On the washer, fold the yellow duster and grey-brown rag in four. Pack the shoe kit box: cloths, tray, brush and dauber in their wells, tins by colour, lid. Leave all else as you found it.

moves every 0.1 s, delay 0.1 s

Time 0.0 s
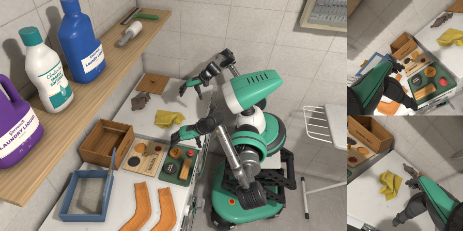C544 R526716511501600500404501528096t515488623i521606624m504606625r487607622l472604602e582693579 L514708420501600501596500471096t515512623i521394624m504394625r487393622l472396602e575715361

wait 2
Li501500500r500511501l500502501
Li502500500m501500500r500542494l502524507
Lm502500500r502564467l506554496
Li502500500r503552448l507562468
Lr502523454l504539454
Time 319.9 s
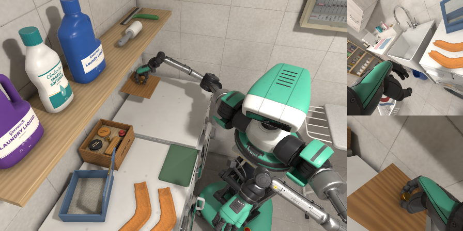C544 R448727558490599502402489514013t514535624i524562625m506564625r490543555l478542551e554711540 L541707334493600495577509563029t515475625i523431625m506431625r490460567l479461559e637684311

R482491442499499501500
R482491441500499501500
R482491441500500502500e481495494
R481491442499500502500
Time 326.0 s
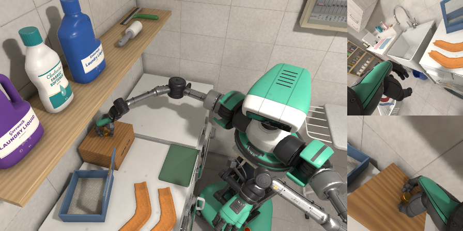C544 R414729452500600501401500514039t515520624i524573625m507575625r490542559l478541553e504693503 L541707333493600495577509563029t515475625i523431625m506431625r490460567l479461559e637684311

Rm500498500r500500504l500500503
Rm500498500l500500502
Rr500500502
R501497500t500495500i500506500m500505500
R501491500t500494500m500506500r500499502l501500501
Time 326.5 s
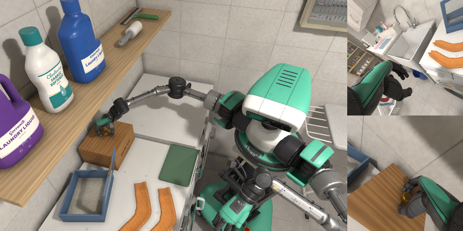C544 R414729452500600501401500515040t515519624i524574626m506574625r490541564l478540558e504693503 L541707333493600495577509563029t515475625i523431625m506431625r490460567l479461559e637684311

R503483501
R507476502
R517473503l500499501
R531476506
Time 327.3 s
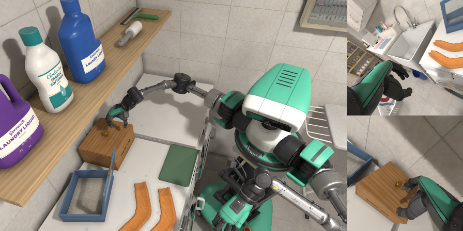C544 R434715456499600501401499515052t515513624i524579626m506580625r490540566l479539560e511693513 L541707333493600495578509563029t515475625i523431625m506431625r490460567l479461559e637684311

R562489511
R561489511
R560489510
R557489509e518509516
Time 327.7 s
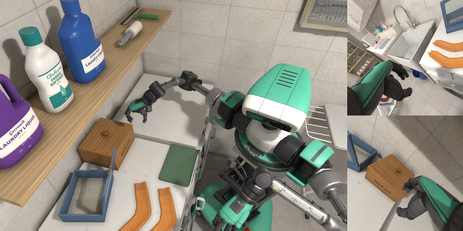C544 R458710460498600501401498515052t515513624i524579626m506580625r490540566l479539560e520696524 L541707333493600495578509563029t515475625i523431625m506431625r490460567l479461559e637684311

R548491508e513509512
R535494506e508507507
R520496503e504503504
R509499501e501501502
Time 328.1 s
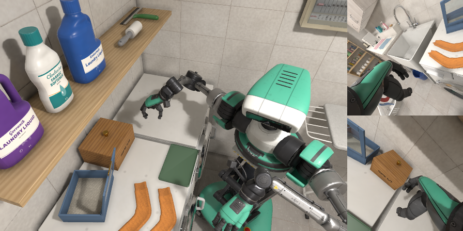C544 R475707463499600501401499515052t515513624i524579626m506580625r490540566l479539560e527700529 L541707333493600495577509563029t515475625i523431625m506431625r490460567l479461559e637684311

Re500500501
hold
R500499500
hold
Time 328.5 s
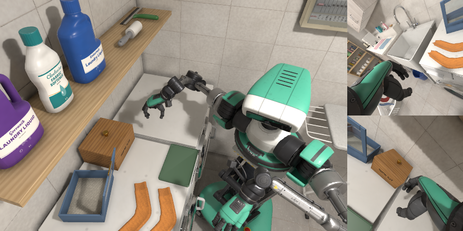C544 R476707463500600501401499514052t515513624i524580626m506580625r490540566l479539560e527700529 L541707333493600495578509563029t515475625i523431625m506431625r490460567l479461559e637684311

hold
hold
hold
hold
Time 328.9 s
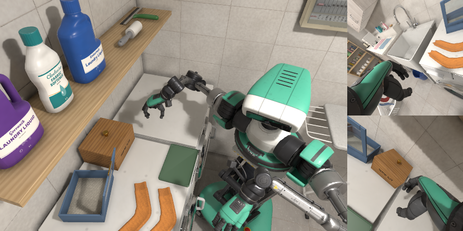C544 R476707463500600501401500514052t515513624i524579626m506580625r490540566l479539560e527700529 L541707333493600495577509563029t515475625i523431625m506431625r490460567l479461559e637684311

hold
hold
hold
hold
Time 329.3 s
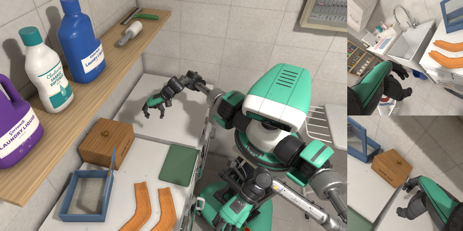C544 R476707463500600501401500514052t515513624i524579626m506580625r490540566l479539560e527700529 L541707333493600495577509563029t515475625i523431625m506431625r490460567l479461559e637684311

done
